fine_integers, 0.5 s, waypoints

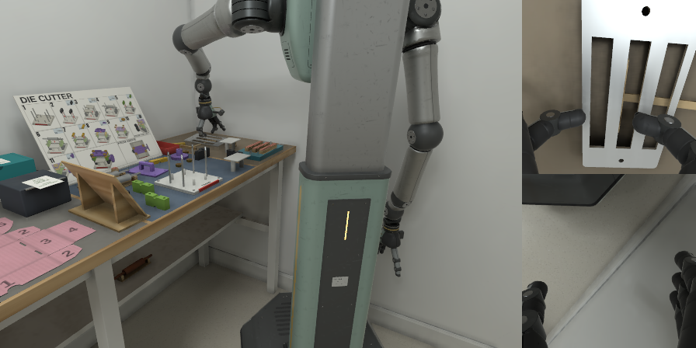R 151 -333 434, 1 -5 -100, 99 11 0, 126, tips 0 -75 145, 23 74 147, 0 74 147, -23 74 147. L 640 388 851, 10 -7 -99, -80 58 -12, 43, tips 0 31 129, 23 -94 136, 0 -30 131, -23 -92 138. Base. Camera -908 322 1207, 93 -11 -34, -11 -99 2
15053,-33319,43368,20743,23064,-537,12610,0,-7538,14505,2303,7372,14671,0,7371,14671,-2303,7371,14671,64047,38810,85095,-14007,27456,-1620,4327,0,3146,12910,2303,-9427,13629,0,-2951,13118,-2303,-9160,13757,0,0,0

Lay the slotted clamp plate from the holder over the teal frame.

15039,-33314,43376,20745,23068,-547,12610,0,-7528,14510,2303,7360,14675,0,7360,14675,-2303,7360,14675,61992,39771,85522,-14060,27551,-1498,5063,0,3483,13072,2303,-10228,12905,0,-3339,13286,-2303,-10266,12899,-17,-5,-2
